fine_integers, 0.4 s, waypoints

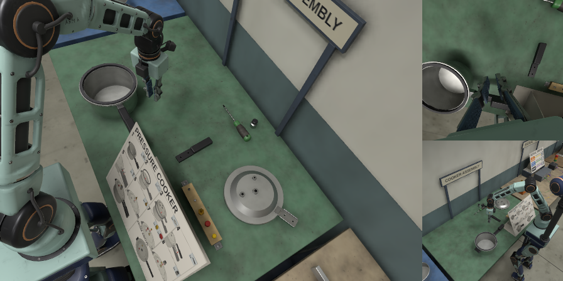R 438 300 1041, -1 2 -100, 50 -87 -3, 20. Base. Camera 247 -279 1767, 33 38 -86, 86 -50 10
43826,29955,104056,-30128,-8031,144,1968,0,0,0

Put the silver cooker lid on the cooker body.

43778,30037,103997,-30065,-8000,152,1968,322,-617,-96
